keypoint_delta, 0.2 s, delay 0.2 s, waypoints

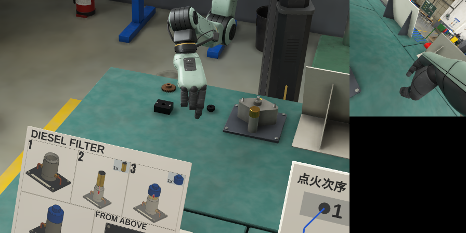R 81 959 1439, 2 100 0, 14 0 -99, 24, tips 20 26 149, 20 86 150, 8 53 90, -13 48 79. Base. Camera 1099, 1 57 82, 100 -2 0

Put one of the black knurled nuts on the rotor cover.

R458498472498501502494500493t500500500i500500500m500500500r500501499 B500500500
